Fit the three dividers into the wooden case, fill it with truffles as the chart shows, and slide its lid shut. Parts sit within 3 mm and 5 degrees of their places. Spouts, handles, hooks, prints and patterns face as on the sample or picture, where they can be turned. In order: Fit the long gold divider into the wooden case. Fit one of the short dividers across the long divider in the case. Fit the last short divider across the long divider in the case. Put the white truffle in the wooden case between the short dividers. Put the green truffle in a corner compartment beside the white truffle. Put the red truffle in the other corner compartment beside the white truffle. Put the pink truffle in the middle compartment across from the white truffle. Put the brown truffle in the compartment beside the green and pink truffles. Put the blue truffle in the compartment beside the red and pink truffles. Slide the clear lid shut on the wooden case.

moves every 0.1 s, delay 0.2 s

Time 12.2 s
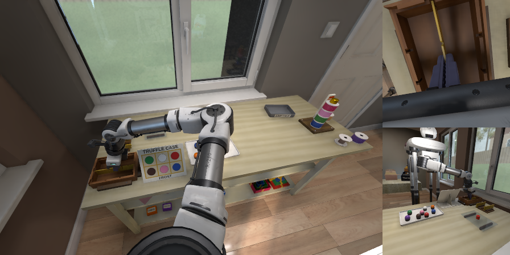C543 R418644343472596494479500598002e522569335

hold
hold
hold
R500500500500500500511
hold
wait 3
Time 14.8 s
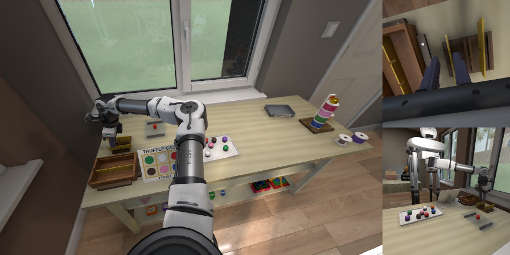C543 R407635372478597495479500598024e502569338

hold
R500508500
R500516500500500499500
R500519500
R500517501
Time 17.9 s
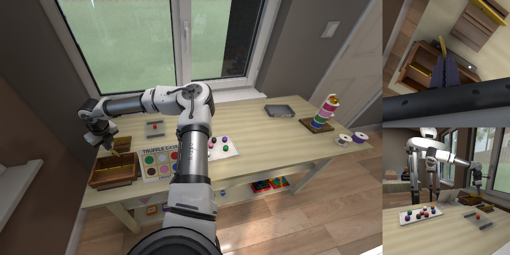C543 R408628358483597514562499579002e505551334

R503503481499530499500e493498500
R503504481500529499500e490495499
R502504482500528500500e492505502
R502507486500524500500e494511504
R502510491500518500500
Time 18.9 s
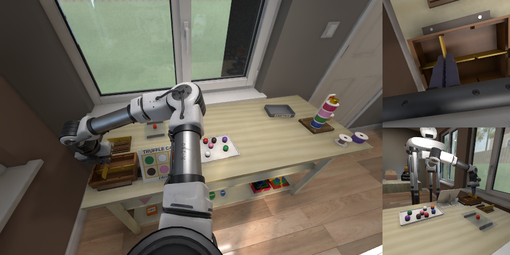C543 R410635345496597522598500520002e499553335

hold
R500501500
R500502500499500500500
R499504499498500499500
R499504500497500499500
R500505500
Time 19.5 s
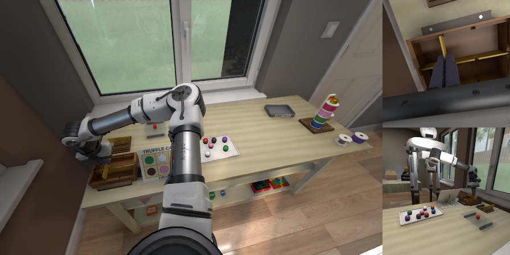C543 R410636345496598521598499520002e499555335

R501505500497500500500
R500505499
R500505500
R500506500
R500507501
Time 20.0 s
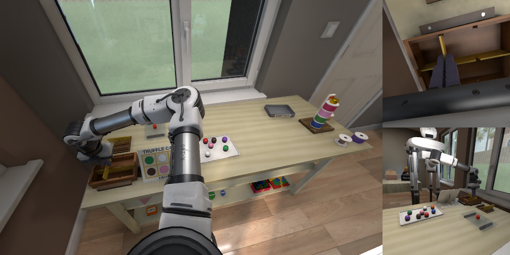C543 R410638345497599517598500521002e499557336

R500508502
R500508502
R500507502
R500507501
R500506500501500500500
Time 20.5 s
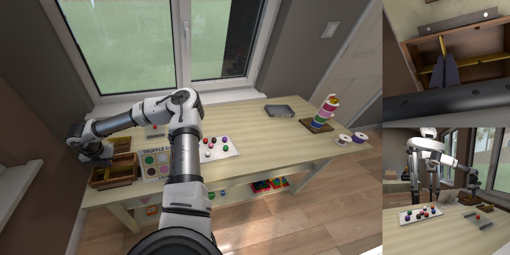C543 R410641346497599517598500521002e498558336

R500506499504500500500
R500506499506500501500
R500506499
R501507500
R501508500
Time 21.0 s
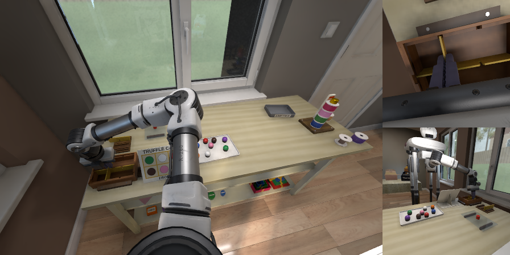C543 R410644345496597522598500521002e498558336

R500508500
R500509500
R500511500
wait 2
R501506500
R501501500500500500511
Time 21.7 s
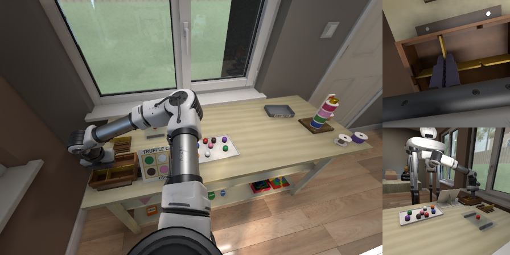C543 R410644346496597523598500521002e497559337

R500500500
hold
hold
hold
hold
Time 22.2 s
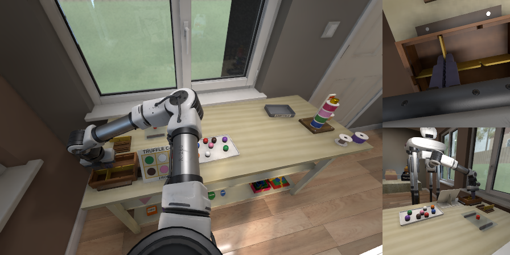C543 R410644345496597523598499521002e498558336

hold
hold
R500493500
R500486500
R501479500
R500478501500498500500
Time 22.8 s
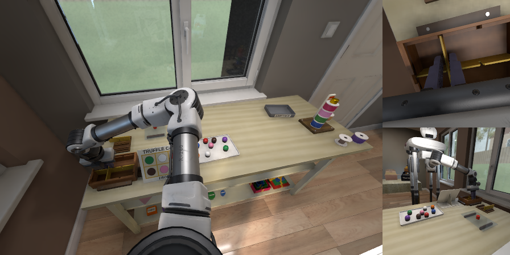C543 R410642345496597523598500521013e498558336

R497481509500490500500
R495487518500480500500
R494492525500474500500
R493495529500472500500
R493497530500471500500
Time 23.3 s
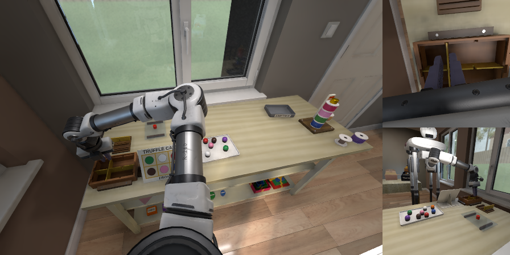C543 R409633350492597521592499539013e501554335

R493498529500470500511
R493499528500471500500
R493500529501471500500
R493501529501471500500
R493501529500471500500
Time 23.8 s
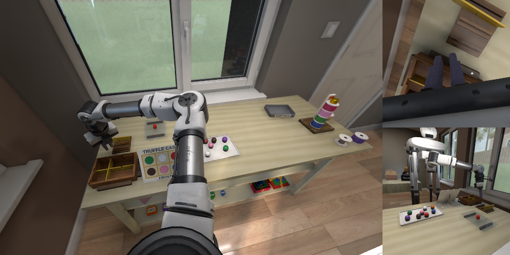C543 R405632365483598514560500580013e502560336

R493502528500471500500
R493503527500471500500
R494504527501471500500
R495506526501472500500
R496507519500478501500
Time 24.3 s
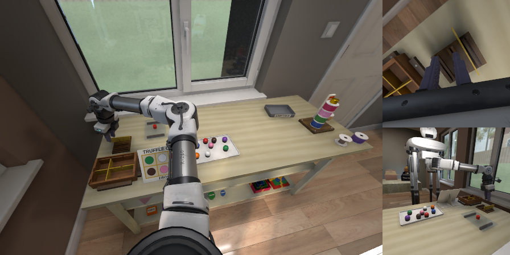C543 R401633382478598502507500600024e494571338

R497507512500485501500
R499505505501492500500
hold
hold
hold
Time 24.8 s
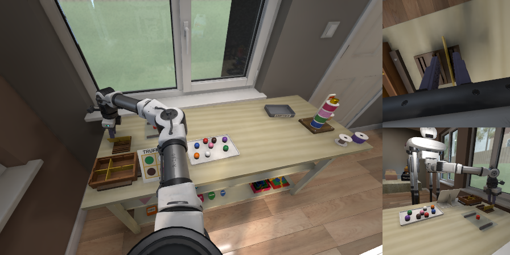C543 R400635387478597497482499598024e487575338

R501508500
R501515500
R501519501
R500518501
R500511500
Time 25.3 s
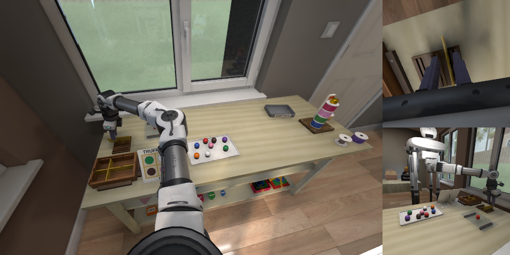C543 R400640387478597497483499599024e487577338

hold
hold
R500500500500501500476
hold
hold
hold
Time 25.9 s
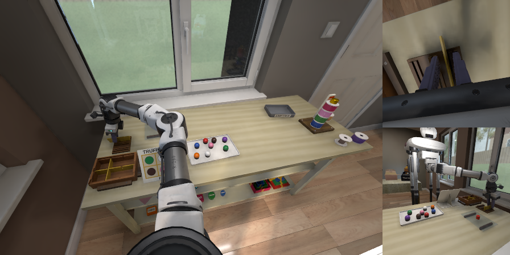C543 R400643387478597497484499599024e487579338

hold
hold
hold
hold
R500493500
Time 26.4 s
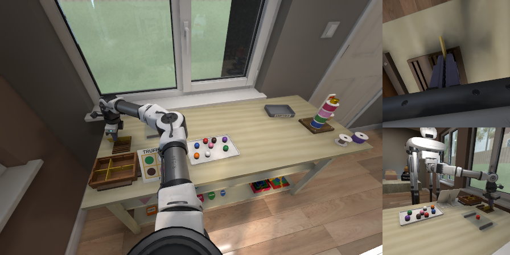C543 R400643387478597497484499599002e487579338

R500484500
R500476500
R501472499500501500500
R504474493499510500500
R508479486499520500500
R512485480500526500500
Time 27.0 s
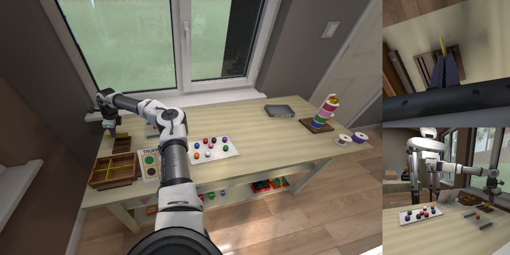C543 R401634387478597497484499599002e488574338

R514489475500527500500
R515493473500528500500
R516494473499529500500
R517495473499529500500
R516497473499528500500
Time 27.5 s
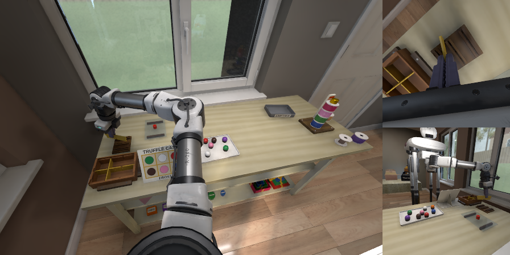C543 R407627377478597507528499596002e502564337

R516499472499528500500
R516500472499529500500
R517501472500529500500
R517503472500529499500
R517506473499529499500e505493497
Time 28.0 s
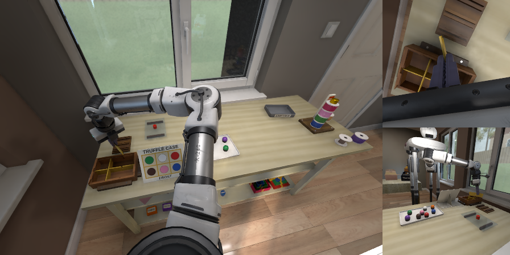C543 R415626362484597517572500570002e511554334

R515510475499527500500e506508501
R511513482500522500500e503512503
R507516490500517500500
R503516496500509500500
R501515498
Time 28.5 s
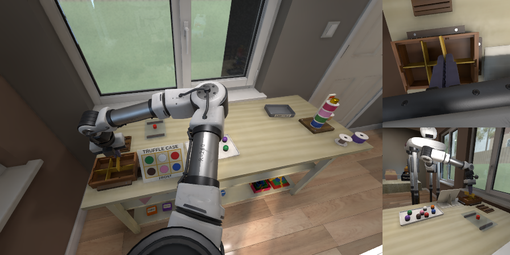C543 R423630349495597522597499526002e514553333

R499508500
R499503500
hold
hold
hold
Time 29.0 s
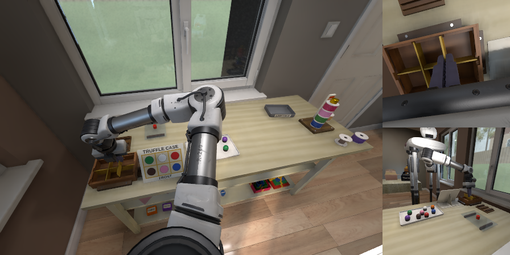C543 R424635348496597523598499521002e513555334

R500502500499501500500
R500504500498501499500
R500505500497500499500
R500504500
R500504500498500500500
R500504500497500500500
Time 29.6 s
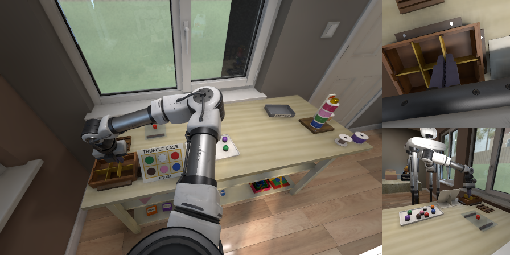C543 R424637348497598520598499521002e513556334

R500505500
R500506500
R500508500
R500509501
R500509502
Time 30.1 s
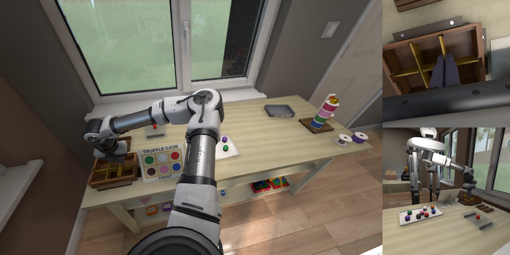C543 R424639348497599517598500521002e512558335

R500509502
R500509501
R500508501
R500508500503500500500
R501507499505500501500
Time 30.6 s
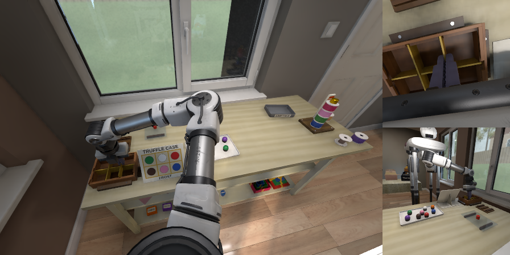C543 R423641349497599517598500521002e512559335

R501507499505500501500
R501508499
R500509500
R500509500
R500509500
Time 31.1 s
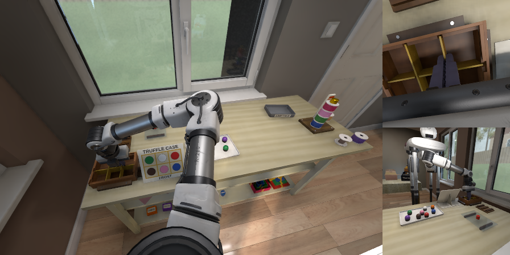C543 R424644348496597522598499520002e512559335

R500511500
hold
hold
R501506500
R501501499500500500511
R501500499
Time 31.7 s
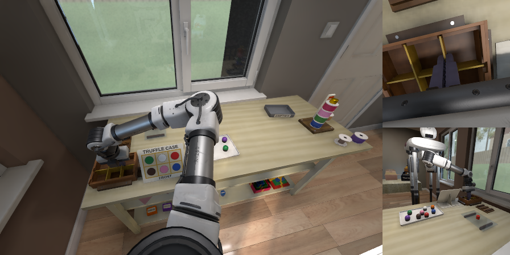C543 R423644349496597523598499520002e511560336

hold
R500500500
hold
hold
hold
